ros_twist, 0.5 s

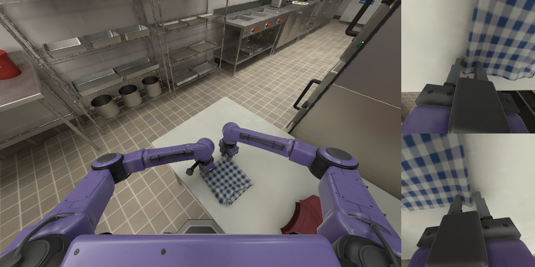R 485 -145 17, -5 -4 -100, 82 57 -6, 34. L 399 -20 16, -5 -4 -100, -82 -57 6, 34. Base. Head 0 52. Camera 125 0 688, 62 0 -79, 0 -100 0

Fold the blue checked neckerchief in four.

right_twist: {linear: {x: 0.000, y: 0.000, z: -0.011}, angular: {x: 0.00, y: 0.00, z: 0.00}}
right_gripper: {position: 0.034}
left_twist: {linear: {x: -0.001, y: -0.001, z: -0.007}, angular: {x: 0.00, y: 0.00, z: 0.00}}
left_gripper: {position: 0.034}
cmd_vel: {linear: {x: 0.000, y: 0.000}, angular: {z: 0.000}}
head: {pan: 0.00, tilt: 0.00}
